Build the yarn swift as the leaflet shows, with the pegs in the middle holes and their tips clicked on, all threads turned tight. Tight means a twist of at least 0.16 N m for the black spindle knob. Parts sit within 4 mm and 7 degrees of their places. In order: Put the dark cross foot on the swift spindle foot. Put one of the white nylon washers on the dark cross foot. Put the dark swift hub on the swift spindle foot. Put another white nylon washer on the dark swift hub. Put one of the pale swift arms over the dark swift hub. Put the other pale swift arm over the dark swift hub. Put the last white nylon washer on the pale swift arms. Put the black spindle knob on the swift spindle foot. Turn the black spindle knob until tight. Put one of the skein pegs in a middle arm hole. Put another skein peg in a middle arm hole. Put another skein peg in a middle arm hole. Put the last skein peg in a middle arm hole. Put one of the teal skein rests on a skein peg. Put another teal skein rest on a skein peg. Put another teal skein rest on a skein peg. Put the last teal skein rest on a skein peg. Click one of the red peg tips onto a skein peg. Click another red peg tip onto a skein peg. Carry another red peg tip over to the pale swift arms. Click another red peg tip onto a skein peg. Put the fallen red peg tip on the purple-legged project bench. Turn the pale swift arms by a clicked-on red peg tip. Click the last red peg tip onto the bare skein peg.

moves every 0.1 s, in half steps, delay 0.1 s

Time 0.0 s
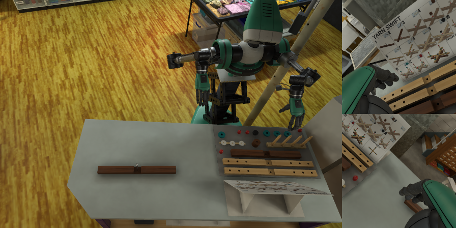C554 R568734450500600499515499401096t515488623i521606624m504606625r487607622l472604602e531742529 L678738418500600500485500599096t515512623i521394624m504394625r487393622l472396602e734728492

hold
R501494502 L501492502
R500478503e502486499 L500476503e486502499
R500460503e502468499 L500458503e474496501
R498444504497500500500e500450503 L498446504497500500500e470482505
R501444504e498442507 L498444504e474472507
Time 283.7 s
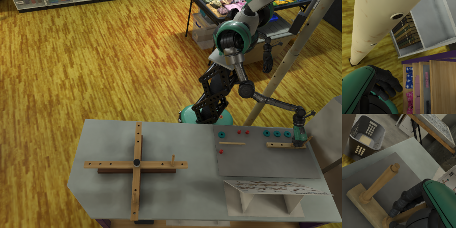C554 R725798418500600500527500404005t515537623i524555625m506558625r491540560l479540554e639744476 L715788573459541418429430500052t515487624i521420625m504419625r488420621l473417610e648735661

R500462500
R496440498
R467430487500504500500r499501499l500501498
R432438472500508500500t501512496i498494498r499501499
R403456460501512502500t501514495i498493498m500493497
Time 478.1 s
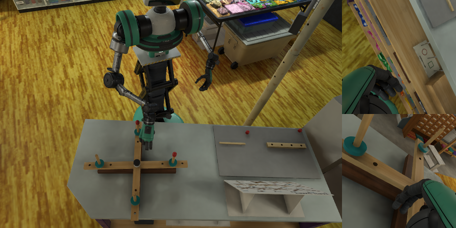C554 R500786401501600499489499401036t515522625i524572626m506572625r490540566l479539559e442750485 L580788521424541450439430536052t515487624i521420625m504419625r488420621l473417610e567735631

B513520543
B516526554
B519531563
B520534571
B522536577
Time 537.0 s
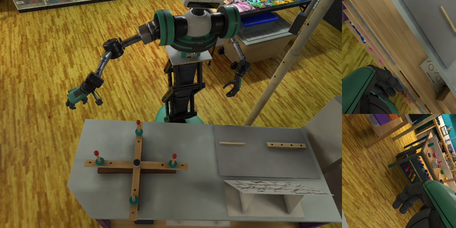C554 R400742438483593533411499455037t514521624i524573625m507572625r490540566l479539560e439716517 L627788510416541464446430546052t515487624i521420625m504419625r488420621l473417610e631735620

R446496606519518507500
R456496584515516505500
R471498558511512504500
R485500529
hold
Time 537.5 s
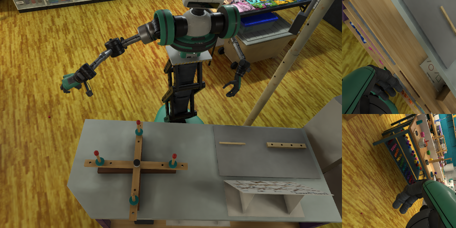C554 R389741458484588545406500467037t514521624i524573625m507572625r490540566l479539560e440720525 L626788510416541464446430546052t515487624i521420625m504419625r488420621l473417610e631735620

R498500501
hold
hold
B499496498
B498490494
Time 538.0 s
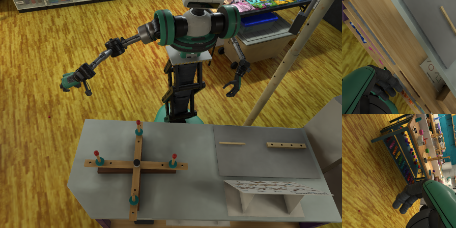C554 R388740460484587547405499468037t514521624i524573625m507572625r490540566l479539560e439720525 L626788510416541464446430546052t515487624i521420625m504419625r488420621l473417610e631735620

B496483489
B494477484
B493470479
B492465476
B490461473
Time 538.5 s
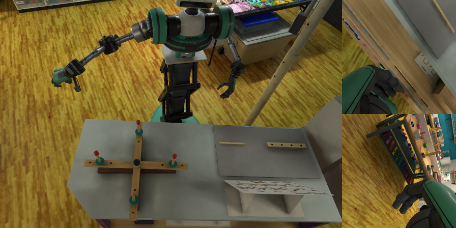C554 R370741470486587548404499474037t514521624i524573625m507572625r490540566l479539560e425720532 L611788506414541469449430549052t515487624i521420625m504419625r488420621l473417610e622735615

B489458471
B489455469
B489454468
B488454468
B488456468
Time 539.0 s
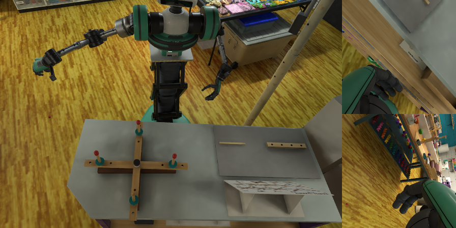C554 R342741489491587549401500483037t514521624i524573625m507572625r490540566l479539560e405720544 L585788501411541478454430554052t515487624i521420625m504419625r488420621l473417610e609735610

B489458470
B490461472
B492465476
B493470480
B494476484
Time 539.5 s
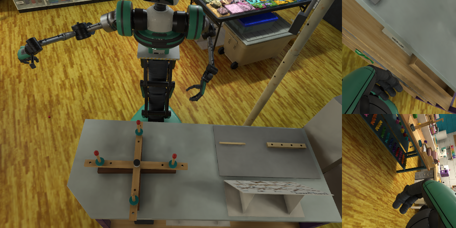C554 R315741511496587549400500493037t514521624i524573625m507572625r490540566l479539560e383720560 L558788499410541487459430558052t515487624i521420625m504419625r488420621l473417610e593735604

B496483488
B498490493
B499495496
B500494496
B501487491
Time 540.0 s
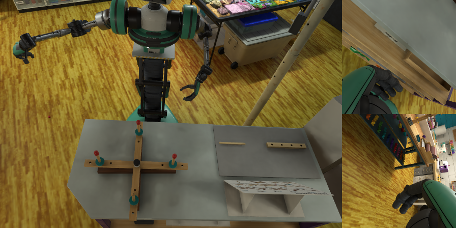C554 R307741518498587549400500496037t514521624i524573625m507572625r490540566l479539560e375720566 L550788499409541490461430560052t515487624i521420625m504419625r488420621l473417610e586735603

B502477485
B501468480
B502461476
B502456472
B502452468
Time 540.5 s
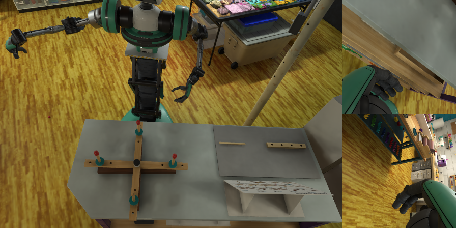C554 R288741532501587550400500504037t514521624i524573625m507572625r490540566l479539560e359720575 L528788494409541497466430562052t515487624i521420625m504419625r488420621l473417610e572735595

B501449466
B501447466
B502448466
B502449467
B502453469
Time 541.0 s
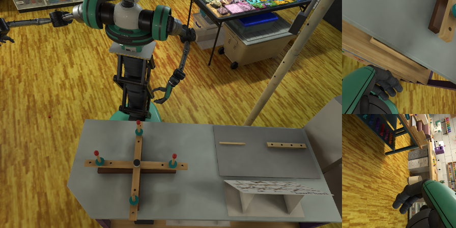C554 R260741558508587549401500516037t514521624i524573625m507572625r490540566l479539560e336720592 L494788492409541508474430566052t515487624i521420625m504419625r488420621l473417610e550735587

B502457472
B502463476
B501470480
B501478486
B501487491
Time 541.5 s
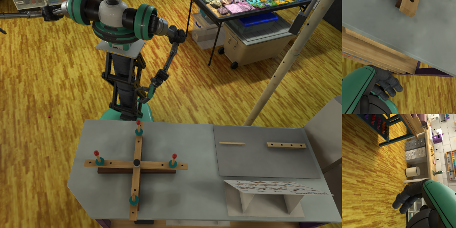C554 R242741577512587548403500524037t514521624i524573625m507572625r490540566l479539560e321720605 L470788492410541515479430568052t515487624i521420625m504419625r488420621l473417610e534735582

B501493496
B502492494
B506482488
B511469478
B515457471
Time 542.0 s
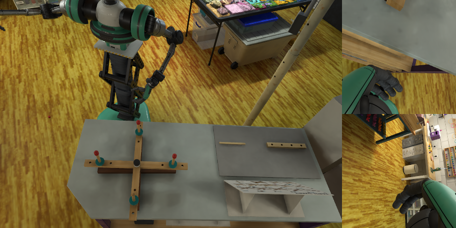C554 R239739583512587548404499526037t514521624i524573625m507572625r490540566l479539560e317720608 L464789491410540517482429568052t515487624i521420625m504419625r488420621l473417610e530735580

B517448465
B519442462
B520439459
B520439458
B519441459
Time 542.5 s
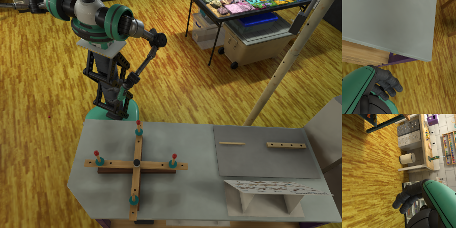C554 R211741609519587546408500539037t514521624i524573625m507572625r490540566l479539560e296720622 L423788489414541529490430570052t515487624i521420625m504419625r488420621l473417610e503735569

B518446463
B516453468
B513463474
B509474482
B505486490
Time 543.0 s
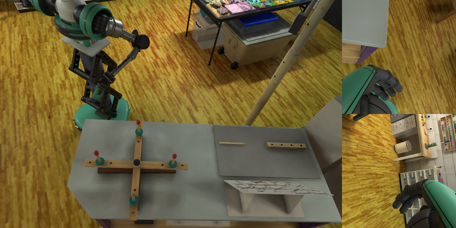C554 R191742636525587543413500550037t514521624i524573625m507572625r490540566l479539560e275720641 L386788491418542539498430571052t515487624i521420625m504419625r488420621l473417610e473735560

B503493495
B507490492
B515479484
B523466475
B529456468
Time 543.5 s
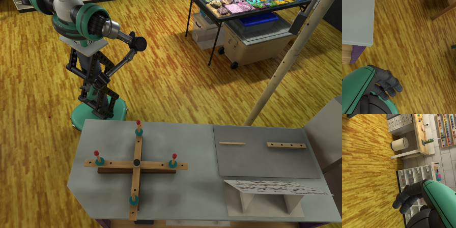C554 R189739643525587542415498553037t514521624i524573625m507572625r490540566l479539560e271720644 L379788491419540542502430571052t515487624i521420625m504419625r488420621l473417610e467735558

B533449463
B536445459
B537444457
R506494500500500500500 B536445458
B533449461
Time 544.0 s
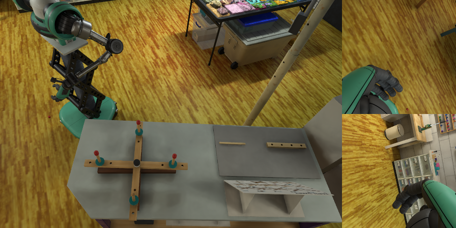C554 R164741672532587538424500565037t514521624i524573625m507572625r490540566l479539560e247720661 L329788493427541554512430570052t515487624i521420625m504419625r488420621l473417610e426735545

B530454465
B525462471
B519472479
B511484488
hold
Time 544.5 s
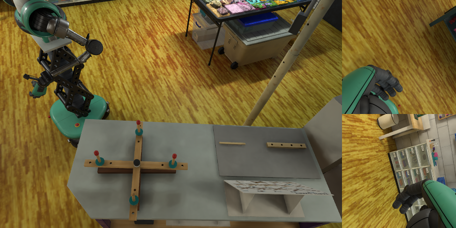C554 R152742692536587535430500572037t514521624i524573625m507572625r490540566l479539560e234720673 L300788498432542561518430569052t515487624i521420625m504419625r488420621l473417610e403735540

hold
R510492496
hold
hold
hold
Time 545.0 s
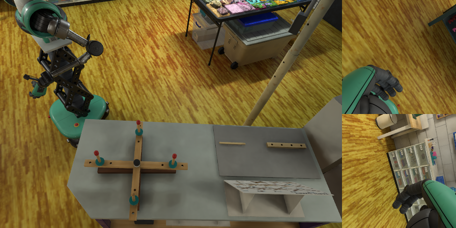C554 R154740691535587535430500572037t514521624i524573625m507572625r490540566l479539560e235720673 L301788498432541561519430569052t515487624i521420625m504419625r488420621l473417610e403735540

hold
hold
hold
hold
R500506500e499512496 L500504500
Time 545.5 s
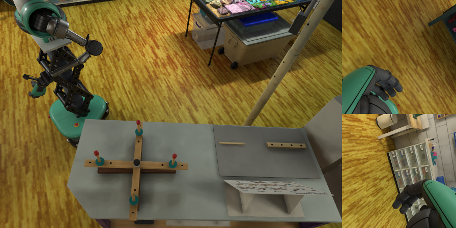C554 R154740691536587535430500572037t514521624i524573625m507572625r490540566l479539560e234720673 L301788498432541561519430569052t515487624i521420625m504419625r488420621l473417610e403735540

R497514500e499522493 L498512501e498512501
R498522501e496534490 L498520501e498522501
R500524500e496540490 L500526500e498528501
R502530499e496546490 L502532499e498534501
R502536499e496552490 L502536499e498538501
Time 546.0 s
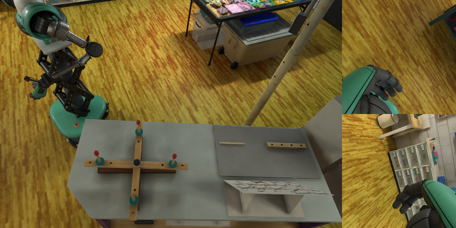C554 R154746692536587535430500572037t514521624i524573625m507572625r490540566l479539560e234728671 L301794498432541561519430569052t515487624i521420625m504419625r488420621l473417610e402740541

R500544500e496558490 L500544500e498542501
R498550501e496560490 L498550501e496546501
R499556498e498562489 L500556500e496546501
R500552500e498560489 L500552500e496544501
R500544500e496554490 L500544500e497540500
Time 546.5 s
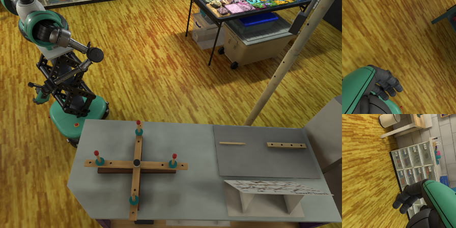C554 R154760691536587535430500572037t514521624i524573625m507572625r490540566l479539560e233744668 L301807498432541561519430569052t515487624i521420625m504419625r488420621l473417610e401751541

R500538500e496550493 L500540500e497538500
R499542498e496550493 L500542500e497538500
R499544498502500499500e496552493 L500544500502500499500e496540501
R500544500e498552491 L500544500e496540501
R500542500e498552491 L500542500e496536501
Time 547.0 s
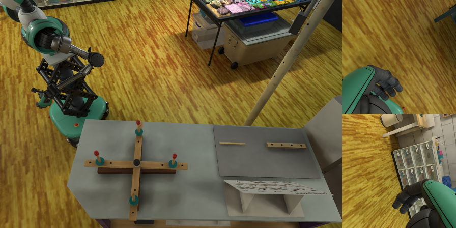C554 R153771691536586535430500572037t514521624i524573625m507572625r490540566l479539560e233757666 L301819498432541561518429568052t515487624i521420625m504419625r488420621l473417610e400762541

R500540500e496550493 L500540500e498534501
R500542500e496552493 L500542500e497534500
R500544500e496552493 L500544500e496536501
R500546500e498554491 L500546500e496536501
R499544498e496552493 L500544500e496534501
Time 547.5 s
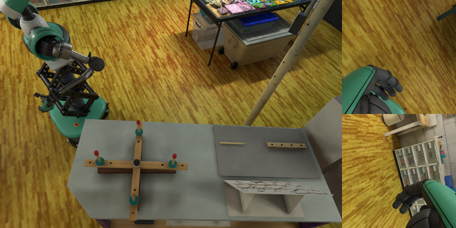C554 R153781692536586535431500572037t514521624i524573625m507572625r490540566l479539560e232768665 L301829498432541561518429568052t515487624i521420625m504419625r488420621l473417610e400769541

R502542499e495552491 L500542500e496534501
R500540500e495552491 L500542500e496532501
R500542500e495552491 L503542500e496532501
R499546498e495554491 L501546502e494534502
R500544500e495554491 L500546500e493534501
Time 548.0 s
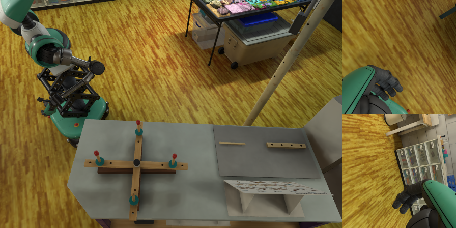C554 R153792691536586535430500572037t514521624i524573625m507572625r490540566l479539560e231781662 L301840498432541561518429568052t515487624i521420625m504419625r488420621l473417610e399777541

R500544500e495554491 L499544498e493534501
R500544500e495554491 L500544500e493532501
R500544500e495554491 L500544500e493532501
R500546500502500499500e494556490 L500546500e493532501
R500546500e494556490 L500546500e492532499
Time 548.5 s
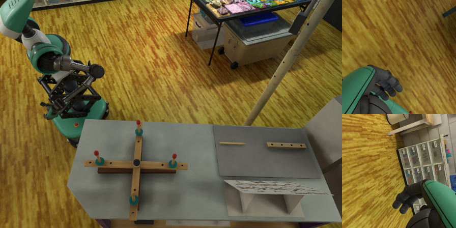C554 R153805691536586536431500572037t514521624i524573625m507572625r490540566l479539560e230798660 L301853498432541561518429568052t515487624i521420625m504419625r488420621l473417610e397788542

R500544500e494556490 L500544500e493532501
R500542500e494556490 L500542500e491530502
R500544500e494556490 L500544500e490530501
R500544500e494556490 L500544500e490530501
R500542500e492554491 L500542500e490528501
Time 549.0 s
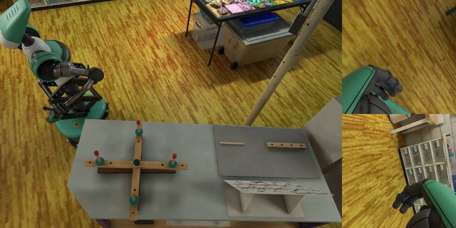C554 R153816691537586536431500572037t514521624i524573625m507572625r490540566l479539560e228813657 L301864498432541561518429568052t515487624i521420625m504419625r488420621l473417610e394795542

R500544500e491556489 L500544500e489530502
R500544500e492558488 L500546500e487530503
R500542500e491558489 L501546502502500499500e486532502
R500542500e489558488 L504550502503500497500e486532499
R500542500e489558488 L505558503505500496500e486532496
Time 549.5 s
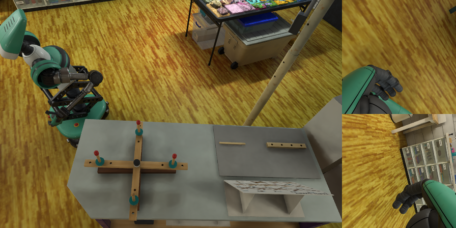C554 R153827691537586536431500572037t514521624i524573625m507572625r490540566l479539560e226827654 L301876498433541561517428567052t515487624i521420625m504419625r488420621l473417610e391803542

R500542500e489558488 L507564505506500495500e488534492
R500540500498500501500e488558489 L508564506506500492500e488532489
R500534500e485556489 L508558506506500492500e486528491
R500528500e484552490 L505546506505500493500e485522495
R500520500e486540491 L504536505505500496500e489518496
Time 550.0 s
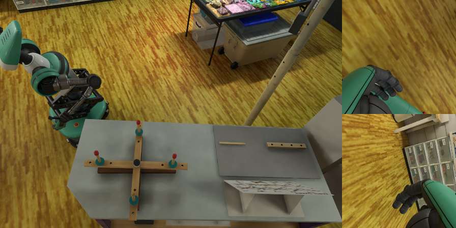C554 R153837691536586535431500572037t514521624i524573625m507572625r490540566l479539560e223842651 L303891500435542563513424564052t515487624i521420625m504419625r488420621l473417610e388810540

R501514502e489528491 L503524503503500497500e493512495
Re495516491 L504514502
R503504500500500500500
hold
L500502500
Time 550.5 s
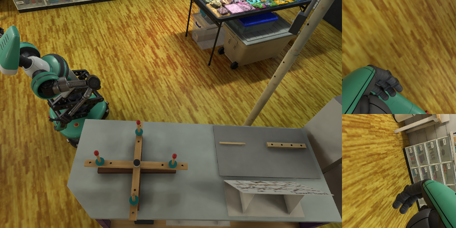C554 R154838692536587535430500572037t514521624i524573625m507572625r490540566l479539560e221846649 L304894500435542564512423563052t515487624i521420625m504419625r488420621l473417610e387812540

hold
hold
R499504498
R493516498498500501500
R484540490498502504500e509512495
R474572483497502505500e517518493
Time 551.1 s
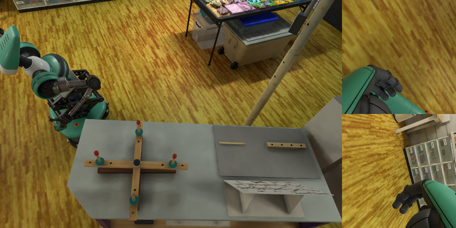C554 R152842691535587534431499572037t514521624i524573625m507572625r490540566l479539560e221847649 L304894500435542564512423563052t515487624i521420625m504419625r488420621l473417610e387812540

R468606472495504507500e525524489
R464640459492504509500e532530485
R468672443488506513500e539536481
R479700425482508516500e547540477
R498722403475512517500e553542472
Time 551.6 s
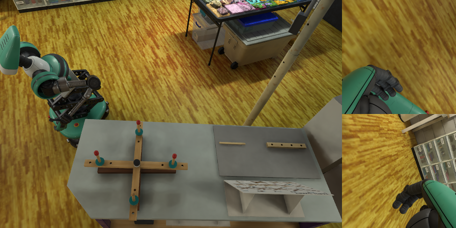C554 R145874680529592527434499575037t514521624i524573625m507572625r490540566l479539560e227852646 L304894500436542564512423563052t515487624i521420625m504419625r488420621l473417610e387812540

R525738383468516518500e560542468
R551744362462520517500e566540466
R582742342457526514500e569536463
R610728329453532510500e570530462
R633704321450536507500e569524461
